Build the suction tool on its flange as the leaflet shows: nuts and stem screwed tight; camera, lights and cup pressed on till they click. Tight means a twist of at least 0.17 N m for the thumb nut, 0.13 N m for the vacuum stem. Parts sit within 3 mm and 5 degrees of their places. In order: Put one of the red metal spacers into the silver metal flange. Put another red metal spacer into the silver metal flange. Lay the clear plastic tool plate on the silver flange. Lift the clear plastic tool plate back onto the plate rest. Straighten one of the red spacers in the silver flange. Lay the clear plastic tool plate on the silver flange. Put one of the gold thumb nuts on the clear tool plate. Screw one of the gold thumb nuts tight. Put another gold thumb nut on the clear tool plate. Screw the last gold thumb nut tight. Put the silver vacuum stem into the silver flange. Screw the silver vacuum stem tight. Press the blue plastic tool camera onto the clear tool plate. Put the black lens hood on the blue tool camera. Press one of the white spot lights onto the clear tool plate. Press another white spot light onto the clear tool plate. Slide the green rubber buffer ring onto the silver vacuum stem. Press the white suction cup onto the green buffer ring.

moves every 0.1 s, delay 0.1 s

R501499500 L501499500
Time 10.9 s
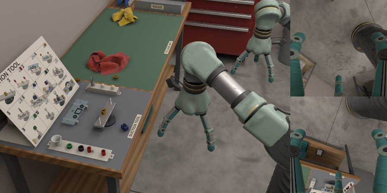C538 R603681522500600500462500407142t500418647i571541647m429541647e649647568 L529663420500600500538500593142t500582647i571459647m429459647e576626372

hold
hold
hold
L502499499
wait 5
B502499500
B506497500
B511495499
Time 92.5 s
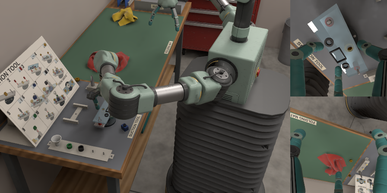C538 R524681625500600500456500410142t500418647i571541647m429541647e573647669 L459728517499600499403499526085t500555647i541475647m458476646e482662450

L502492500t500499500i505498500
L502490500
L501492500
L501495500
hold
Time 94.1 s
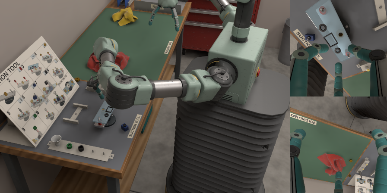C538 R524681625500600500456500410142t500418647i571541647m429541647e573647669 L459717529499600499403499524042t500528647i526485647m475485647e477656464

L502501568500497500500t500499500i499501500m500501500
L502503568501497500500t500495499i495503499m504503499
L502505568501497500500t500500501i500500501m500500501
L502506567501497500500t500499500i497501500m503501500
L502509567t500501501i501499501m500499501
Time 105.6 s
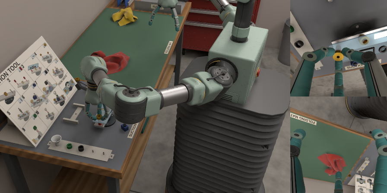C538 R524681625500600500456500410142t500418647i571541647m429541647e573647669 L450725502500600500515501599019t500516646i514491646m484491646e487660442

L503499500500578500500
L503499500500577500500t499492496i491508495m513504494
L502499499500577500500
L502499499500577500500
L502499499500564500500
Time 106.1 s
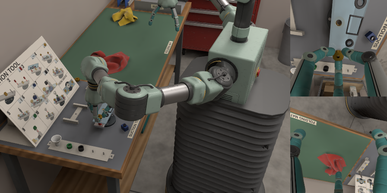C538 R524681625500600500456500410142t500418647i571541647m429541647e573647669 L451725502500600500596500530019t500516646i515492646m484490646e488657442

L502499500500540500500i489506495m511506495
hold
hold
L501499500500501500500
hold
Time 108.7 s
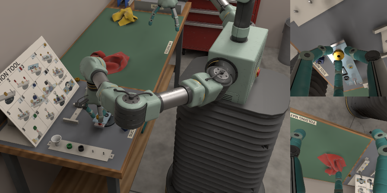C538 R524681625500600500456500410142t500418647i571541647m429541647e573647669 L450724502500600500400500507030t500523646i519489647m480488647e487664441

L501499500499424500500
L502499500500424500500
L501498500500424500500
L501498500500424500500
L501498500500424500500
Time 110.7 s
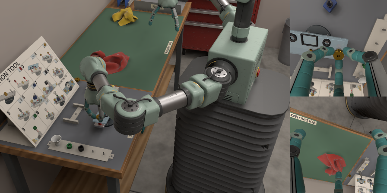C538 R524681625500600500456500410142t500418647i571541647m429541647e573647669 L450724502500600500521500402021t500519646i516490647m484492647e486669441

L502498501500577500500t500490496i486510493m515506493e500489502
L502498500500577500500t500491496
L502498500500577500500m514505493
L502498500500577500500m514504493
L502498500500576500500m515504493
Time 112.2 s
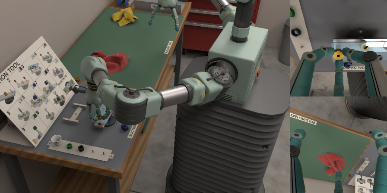C538 R524681625500600500456500410142t500418647i571541647m429541647e573647669 L450724502500600500487500599018t500517646i515491647m485493646e487660442

L500498500501576500500
L500498500501577500500e500491503
L500498500500577501500m515502493
L500498500500577501500
L501498501500577501500
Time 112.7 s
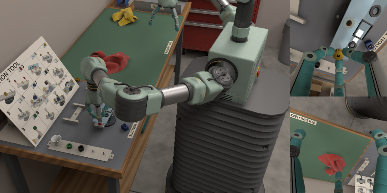C538 R524681625500600500456500410142t500418647i571541647m429541647e573647669 L450725502500600500588500547018t500517646i515491647m485492646e488657442

L501498501500573500500
L501498501500552500500
L501498501500528500500
hold
hold
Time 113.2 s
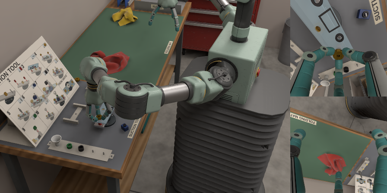C538 R524681625500600500456500410142t500418647i571541647m429541647e573647669 L450725502500600500596500472018t500517646i515491647m485492646e488656443

hold
L501498501500497500500t500493497i490506495m511503495
L501498501500490500500t500498499i496502499m504501499
L501498501500469500500t500501500i501500500m499500500
L501498501500447500500t500502500i502499500m498499500
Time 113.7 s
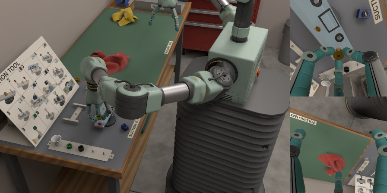C538 R524681625500600500456500410142t500418647i571541647m429541647e573647669 L450724502500600500598500480020t500518646i516491647m485492647e488656443

L501498501500431500500t500503500i503498500m497498500
L501498500500425500500e498504502
L502499500500424500500i502498500
L502499500500423500500
L502499500500423500500m499499500
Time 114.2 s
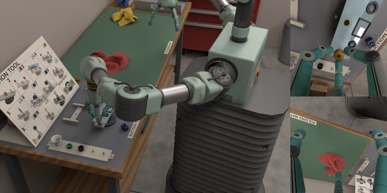C538 R524681625500600500456500410142t500418647i571541647m429541647e573647669 L450724502500600500575500567027t500521646i519489647m482490647e488658442

L501499500500423500500t500501500
L501498500500423500500m499499500
L501498500500424500500m499499500
L501498500500424500500e497504503
L502499500499424500500t500501501
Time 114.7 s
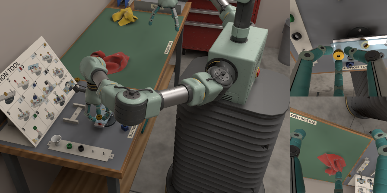C538 R524681625500600500456500410142t500418647i571541647m429541647e573647669 L450724502500600500463500593029t500522646i519489647m480489647e487661441

L501498500500423500500
L502499500500423500500t500501500
L501499500500423500500
L501499500500423500500
L501499500499423500500
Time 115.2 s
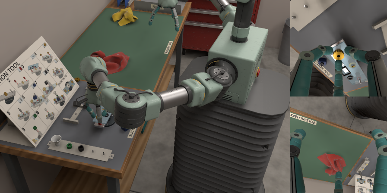C538 R524681625500600500456500410142t500418647i571541647m429541647e573647669 L450725502500600500402500519030t500523646i519489647m480489647e487664441

L501498500500424500500e498505502
L502498501500424500500
L501498501500424500500
L502499500500423500500
L501499500500423500500
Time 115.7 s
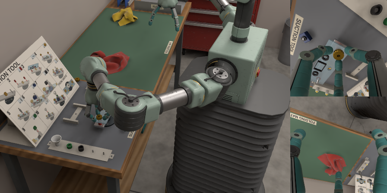C538 R524681625500600500456500410142t500418647i571541647m429541647e573647669 L450724502500600500448500414030t500523646i519489647m480489647e486667441

L501499500500423500500
L501498500500424500500
L501498500500424500500e498506502
L501498500500428500500
L502499500500448500500
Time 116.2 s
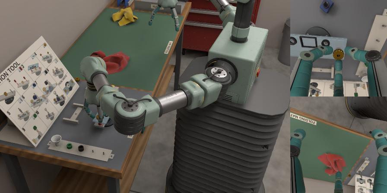C538 R524681625500600500456500410142t500418647i571541647m429541647e573647669 L450724502500600500553500415030t500523646i519489647m480489647e486670441

L501499500500471500500
hold
hold
hold
hold
L502498501500503500500t500496500i495503500m505503500
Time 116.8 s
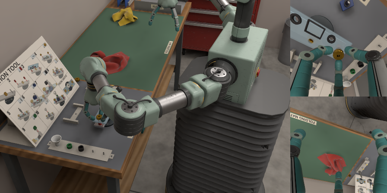C538 R524681625500600500456500410142t500418647i571541647m429541647e573647669 L450725502500600500572500431030t500523646i519489647m480489647e486671441

L502498501500510500500
L502498501500530500500t500496500i495503500
L501498500500552500500t500496500i496502499m504502499
L501499500500568500500t500499500i498501499m502501499
L501499500500575500500t500496498i493505496m508503496
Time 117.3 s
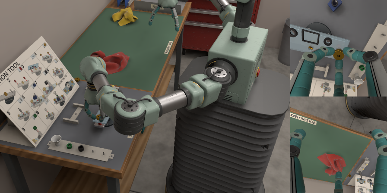C538 R524681625500600500456500410142t500418647i571541647m429541647e573647669 L450724502500600500532500405021t500519647i515490647m483492647e486670441

L501499500500576500500t500493496i488509493m513506493
L502498500500577500500t500490495i486511491m516507492e500489502
L502498500500577500500m515506493
L501498500500577501500
L501498499500577500500i487510492
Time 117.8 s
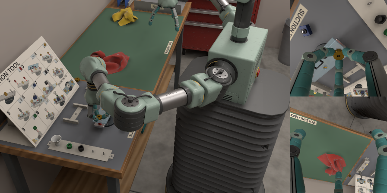C538 R524681625500600500456500410142t500418647i571541647m429541647e573647669 L450725502500600500429500429019t500518646i514490646m485493646e486666441

L501498499500577500500m515505493
L501498499500577500500
L501498499500577500500
L501498500500577500500
L500498500500577500500e500491502
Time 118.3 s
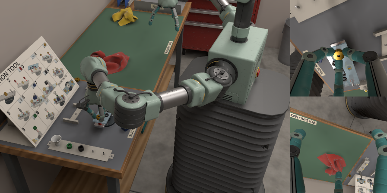C538 R524681625500600500456500410142t500418647i571541647m429541647e573647669 L450725502500600500405501532019t500518646i514490646m485492646e487664442

L500498500501577500500
L500498500501577500500i488511493
L500498500501577501500
L500498500500577501500
L500498500500577501500
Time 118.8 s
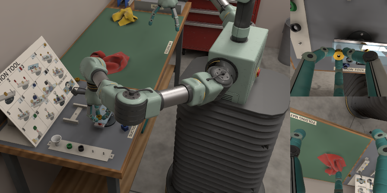C538 R524681625500600500456500410142t500418647i571541647m429541647e573647669 L450725502500600500487500599019t500518646i514491646m485492646e487661442

L500498500500577500500e500491503
L501498501500577500500
L501498501500577500500
L501498501500577500500m515504492
L501498501500577500500
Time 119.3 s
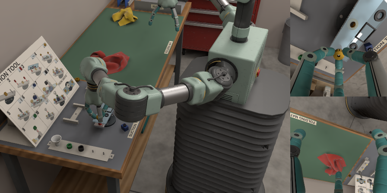C538 R524681625500600500456500410142t500418647i571541647m429541647e573647669 L450725502500600500583500556019t500518646i515491646m485492646e488658442

L501497501500577500500
L501497501500573500500
L502498501500552500500
L502498501500528500500
hold
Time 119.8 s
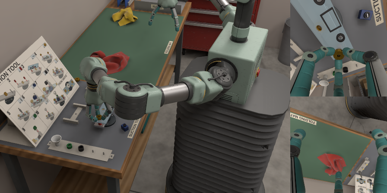C538 R524681625500600500456500410142t500418647i571541647m429541647e573647669 L450725502500600500596500473019t500518646i515491647m486491646e488656443

hold
Lm514505493
L502497501500500500500
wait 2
L502498501500496500500t500496498i493505496m507503497
L502498501500489500500t500499500i499500500m501500500e499497503
L502498501500469500500t500501500i501499500m499499500
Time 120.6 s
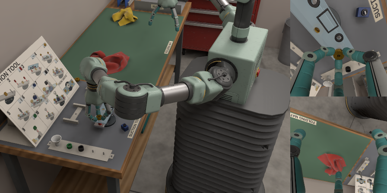C538 R524681625500600500456500410142t500418647i571541647m429541647e573647669 L450725502500600500595500470019t500518646i515491647m485491646e488656443

L502498501500448500500t500503500i502499500m498498500
L501498500500431500500i502499499m498499499
L501498500500425500500i502499500
L501499499500423500500
L502499500500423500500
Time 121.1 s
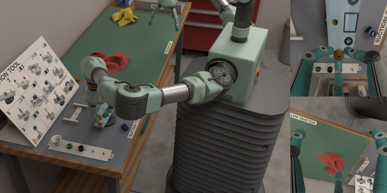C538 R524681625500600500456500410142t500418647i571541647m429541647e573647669 L450725502500600500592500538025t500521646i517490646m483489646e488657443

L502499500500423500500i501499500m499500500
L501498500500424500500i502499500e498504501
L501498500500424500500t500501501m498499501
L501498500500423500500
L502499500500423500500
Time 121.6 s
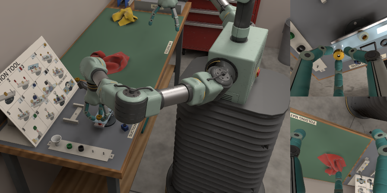C538 R524681625500600500456500410142t500418647i571541647m429541647e573647669 L450725502500600500507500600028t500521646i519489647m482489646e487660442

L501499500500423500500t500501500
L501499500500423500500
L501499500499423500500
L501498500499423500500e498504502
L502498500499424500500
